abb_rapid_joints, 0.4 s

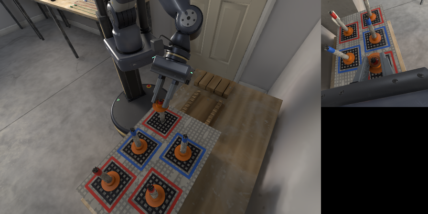R joints -5 37 87 -57 52 -75, 590 -101 266, 33 -64 -70, -90 -44 -1, 27. Torso joints 473. Base. Camera 850 -227 609, -56 27 -79, 50 86 -6
MoveAbsJ [-5.1,37.4,86.7,-57.2,52.2,-75.1], vmax, fine, tool0;
g_MoveTo 26.8;
Set_torso [473.3];
Set_base [0.0,0.0,0.0];

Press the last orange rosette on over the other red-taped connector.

MoveAbsJ [-5.1,45.0,88.8,-64.3,47.4,-64.2], vmax, fine, tool0;
g_MoveTo 0.4;
Set_base [-0.2,0.0,0.0];
